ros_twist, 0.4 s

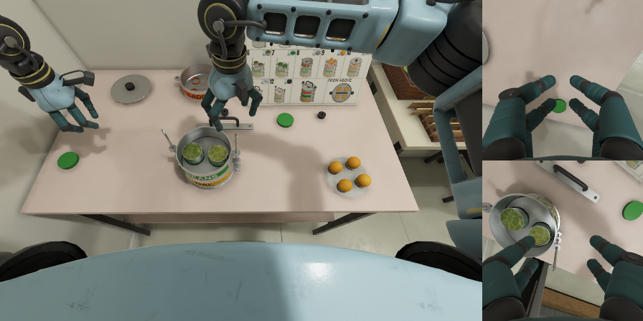R 432 22 203, 0 0 -100, 49 -87 0, 70, tips 19 -43 131, 19 43 131, -19 43 131, -19 -44 131. L 443 400 161, 0 0 -100, -95 -32 0, 17, tips 18 17 131, 19 -17 131, -19 -17 131, -19 17 131. Base. Head 0 63. Camera 117 2 579, 45 0 -89, 0 -100 0

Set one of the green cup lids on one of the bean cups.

right_twist: {linear: {x: 0.070, y: -0.103, z: -0.057}, angular: {x: 0.00, y: 0.01, z: -1.39}}
right_gripper: {position: 0.071}
right_thumb: {thumb_x: 0.000, thumb_y: 0.000, thumb_z: 0.000}
right_index: {index_x: 0.000, index_y: 0.000, index_z: 0.000}
right_middle: {middle_x: 0.000, middle_y: 0.000, middle_z: 0.000}
right_ring: {ring_x: 0.000, ring_y: 0.000, ring_z: 0.000}
left_twist: {linear: {x: 0.000, y: 0.000, z: 0.000}, angular: {x: 0.00, y: 0.00, z: 0.00}}
left_gripper: {position: 0.017}
left_thumb: {thumb_x: 0.000, thumb_y: 0.000, thumb_z: 0.000}
left_index: {index_x: 0.000, index_y: 0.000, index_z: 0.000}
left_middle: {middle_x: 0.000, middle_y: 0.000, middle_z: 0.000}
left_ring: {ring_x: 0.000, ring_y: 0.000, ring_z: 0.000}
cmd_vel: {linear: {x: 0.000, y: 0.000}, angular: {z: 0.000}}
head: {pan: 0.00, tilt: 0.00}
